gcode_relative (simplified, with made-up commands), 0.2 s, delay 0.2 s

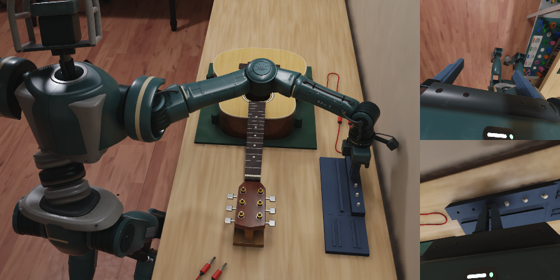R 147 -784 43, 0 0 -100, -98 -18 1, 6. L 308 281 344, 0 0 -100, 0 -100 0, 110. Base. Camera -1027 -720 1119, 73 23 -65, 28 -96 -2

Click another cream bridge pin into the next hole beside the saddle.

T1 G91 G1 X0.3 Y0.0 Z12.0 A0.0 B0.0 C0.0 S0.0
